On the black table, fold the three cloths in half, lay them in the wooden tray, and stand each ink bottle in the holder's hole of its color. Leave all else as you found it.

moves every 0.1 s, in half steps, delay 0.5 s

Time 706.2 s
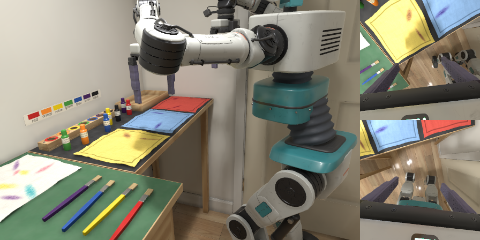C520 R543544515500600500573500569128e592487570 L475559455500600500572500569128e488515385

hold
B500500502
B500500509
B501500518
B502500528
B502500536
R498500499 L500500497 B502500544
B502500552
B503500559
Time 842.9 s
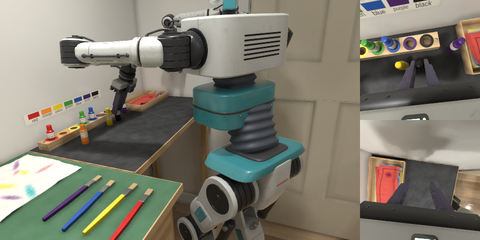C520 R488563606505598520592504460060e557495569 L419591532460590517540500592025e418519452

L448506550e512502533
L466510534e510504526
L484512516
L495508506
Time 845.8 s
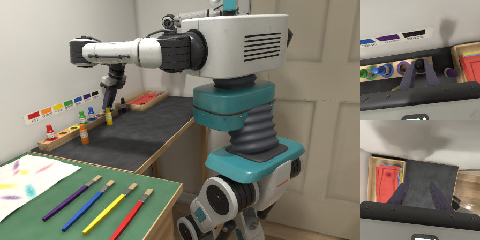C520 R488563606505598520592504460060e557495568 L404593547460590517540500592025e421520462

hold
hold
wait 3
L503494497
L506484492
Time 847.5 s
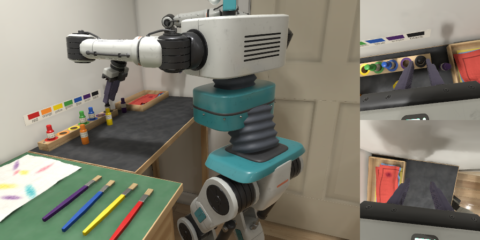C520 R488563606505598520592504460060e557495568 L410581545460590518540500592037e421515462

L515536526
L492546516
L480548512
L480544509
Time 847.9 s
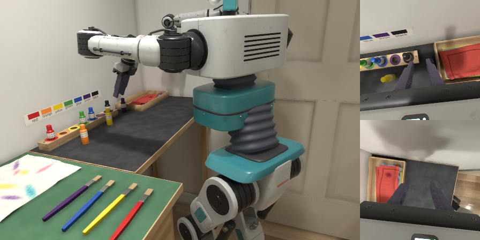C520 R488563606505598520592504460060e557495568 L422580556460590518540500592037e427514474

L482532506
L487522503
L494510501
hold
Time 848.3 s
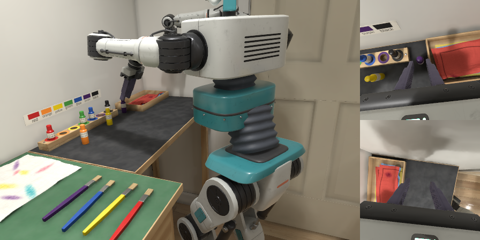C520 R488563606505598520592504460060e557495568 L423589562460590518540500592037e430519478

hold
L500500500500500500497
hold
hold
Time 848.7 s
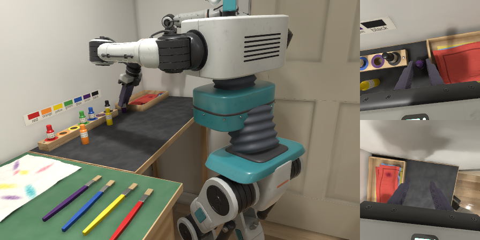C520 R488563606505598520592504460060e557495568 L420594563460590518540500592037e430522478

L500500500
L500500500500500500497
L500500500500500500497
L500500500500500500497
L500500500500500500497
L500500500500500500497
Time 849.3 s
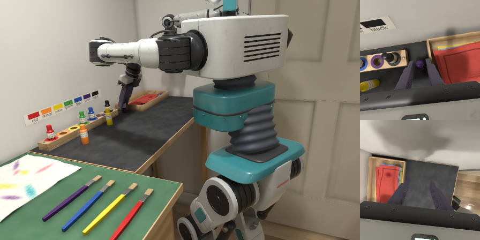C520 R488563606505598520592504460060e557495568 L420594562460590518540500592033e430522478

L500500500500500500497
L500500500500500500497
hold
L500500500500500500497
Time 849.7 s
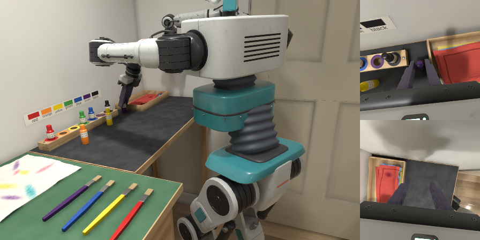C520 R488563606505598520592504460060e557495568 L420594562460590518540500592028e430522478

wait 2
L500490500
L500480500
L500464500
L500452500
L500438500e500466497
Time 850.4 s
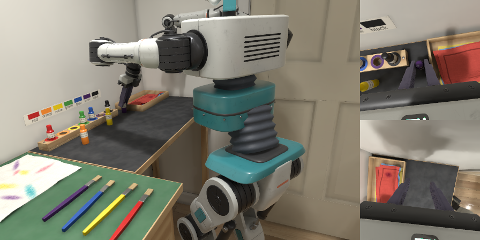C520 R488563606505598520592504460060e557495568 L420594562460590518540500592025e430522478

L497432497e500462497
L489434485e491466482
L477444471e483472470
L466464454
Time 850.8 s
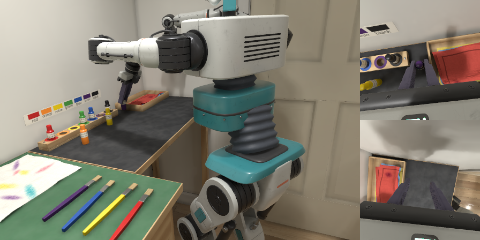C520 R488563606505598520592504460060e557495568 L420587562460590518540500592025e430519478

L457480442
L451492436
L451498436
L454504436
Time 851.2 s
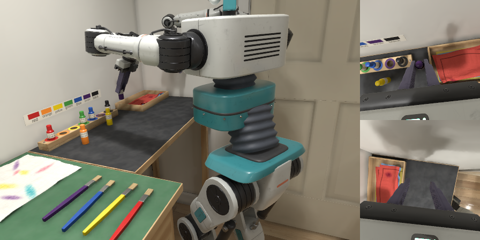C520 R488563606505598520592504460060e557495568 L418573559460590518540500592025e428512474

L456510440e480500437
L462528448
L471546460
L484554479
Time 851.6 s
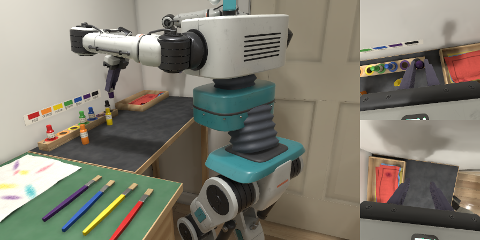C520 R488563606505598520592504460060e557495568 L408571546460590518540499592025e421511460

L495548493
L500534500
L502522501
L500512500
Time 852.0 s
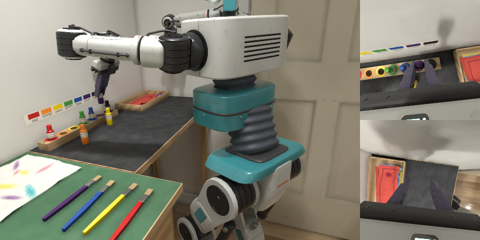C520 R488563606505598520592504460060e557495568 L400577535460590518540499592025e417514448

hold
hold
hold
L502500501
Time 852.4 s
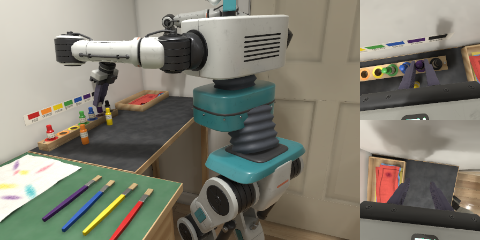C520 R488563606505598520592504460060e557495568 L399585534460590518540500592025e417517448

L503504500
L503508500
L502510501
L502512501
L500512500
L500512500
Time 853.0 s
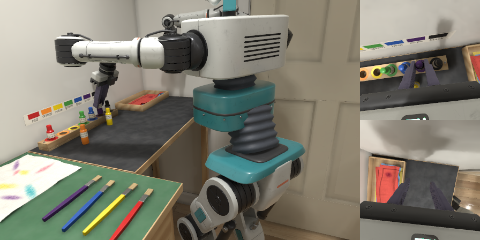C520 R488563606505598520592504460060e557495568 L399586534460590518540500592025e417518448

L500512500
L500510500
L500510500
L500512500
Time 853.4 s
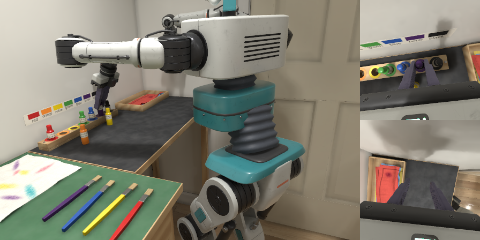C520 R488563606505598520592504460060e557495568 L399588534460590518540500592025e417519448

L500512500
L500510500
L500510500
L500508500
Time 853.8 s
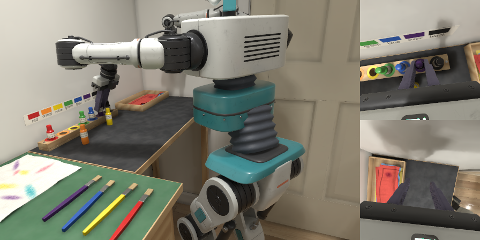C520 R488563606505598520592504460060e557495568 L399591534460590518540500592025e417520448

hold
hold
L500500500500500500497
hold
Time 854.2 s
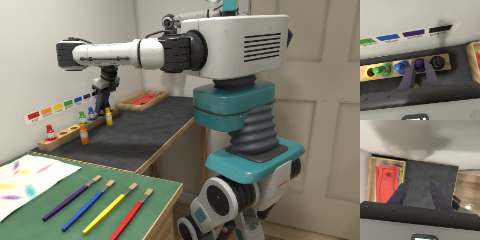C520 R488563606505598520592504460060e557495568 L399593534459590518540500592025e417521448

hold
hold
L499500502500500500515
hold
L500500500
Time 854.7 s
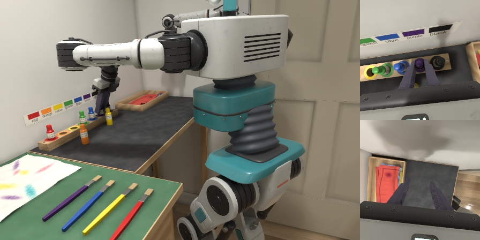C520 R488563606505598520592504460060e557495568 L399593534459590518540500592025e417521448

hold
hold
hold
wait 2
L503496500
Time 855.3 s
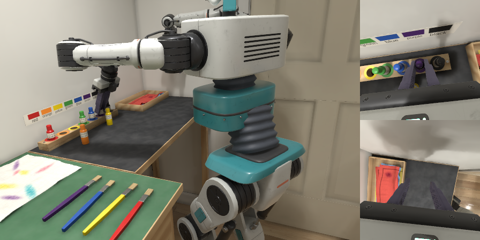C520 R488563606505598520592504460060e557495568 L399593534459590518540500592040e417521448

L506488499500500500503
L510472498
L516458493
L526454485
L534458474
L543470458498500499500
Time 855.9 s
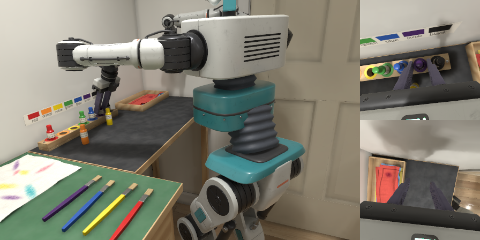C520 R488563606505598520592504460060e557495568 L400591534459590518540500592040e417520448

L549484447e495486462
L554502444
L552522447498500499500
L528540466
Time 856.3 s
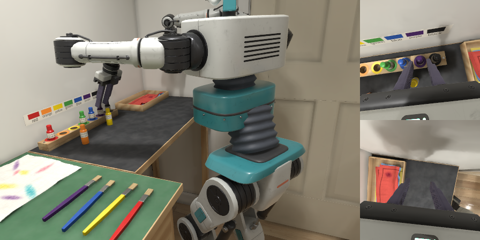C520 R488563606505598520592504460060e557495568 L405582531459589518540500592040e416517445

L500550490
L483552504
L478548511
L480536512
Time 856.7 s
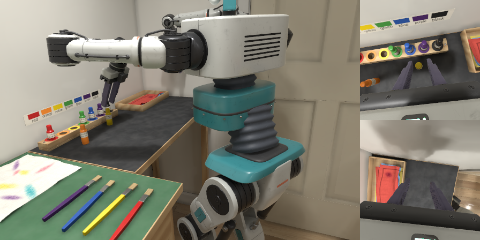C520 R488563606505598520592504460060e557495568 L417582519460590518540500591043e415516438

L484522510
L491510505
hold
hold
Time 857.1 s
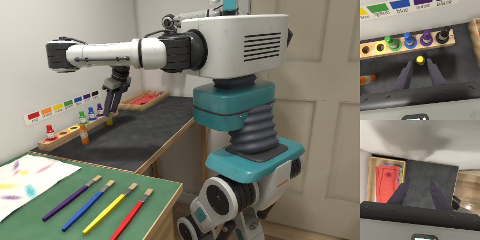C520 R488563606505598520592504460060e557495568 L414593519460590517540500592043e415521437

L500500500500500500497
hold
hold
hold
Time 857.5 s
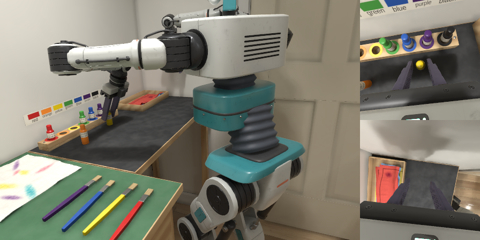C520 R488563606505598520592504460060e557495568 L412596520460590517540500592043e415522438

L500500500500500500497
hold
L500500500500500500497
hold
L500498500500500500497
hold
